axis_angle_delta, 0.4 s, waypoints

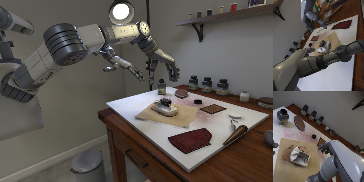R 546 -363 181, 0 -1 -100, 98 -20 0, 86, tips 15 -4 124, 21 97 125, 4 97 125, -13 98 122, -28 96 106. L 482 -167 152, 5 -4 -100, -64 76 -6, 96, tips 122 -1 31, 24 -131 110, 4 -141 113, -15 -130 111, -39 -123 85. Camera 93 -807 334, 55 78 -30, 80 -59 -6

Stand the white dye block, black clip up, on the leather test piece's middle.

done
